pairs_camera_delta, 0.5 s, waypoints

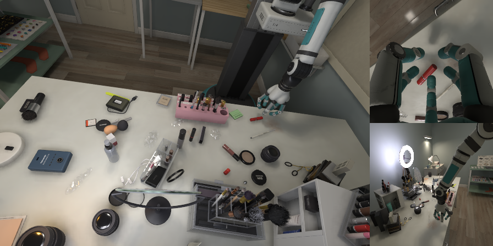R 431 -75 894, -15 58 80, -1 81 -59, 48, tips 0 -32 146, 30 -10 147, 19 26 146, -18 26 147, -30 -10 147. Base. Camera 661, 14 -59 -80

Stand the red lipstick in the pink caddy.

position x=-2 y=+0 z=+0 rotation rx=-0.1 ry=+0.1 rz=+0.0 thumb thumb_x=+0 thumb_y=+0 thumb_z=+0 index index_x=+0 index_y=+0 index_z=+0 middle middle_x=+0 middle_y=+0 middle_z=+0 ring ring_x=+0 ring_y=+0 ring_z=+0 little little_x=+1 little_y=+1 little_z=-1 | base forward=+0 left=+0 turn_left=+0.0
